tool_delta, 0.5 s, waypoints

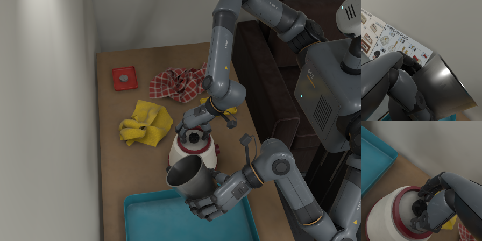R 54 1081 823, -1 100 1, -100 -1 -5, 49, tips 17 14 124, 27 80 125, 6 79 125, -13 40 66. L 53 931 529, -71 62 33, 41 -1 91, 90, tips 16 24 117, 27 -83 125, 6 -82 126, -16 -83 122. Camera 1241, 1 77 64, 100 -1 0

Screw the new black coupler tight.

R498500500499501447501t500500500i500500500m500500500r500500499 L501501499500500500485t500477508i498526495m500516496r499506499
